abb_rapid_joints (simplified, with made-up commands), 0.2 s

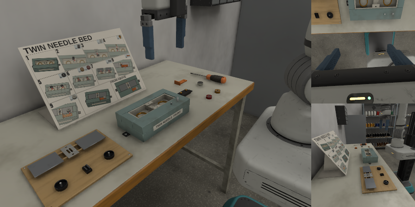R joints -37 -3 113 0 70 37, 364 227 1090, 0 0 -100, 0 -100 0, 110. Torso joints 436. Base. Camera 38 640 1229, 58 -65 -49, -76 -65 -4
MoveAbsJ [-36.6,-2.6,113.0,0.0,69.5,36.6], v10, fine, tool0;
g_MoveTo 110.0;
Set_torso [435.8];
Set_base [0.0,0.0,0.0];

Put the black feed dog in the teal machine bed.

MoveAbsJ [-37.3,-1.6,112.8,0.0,68.8,37.3], v40, fine, tool0;
Set_base [0.2,0.0,0.0];
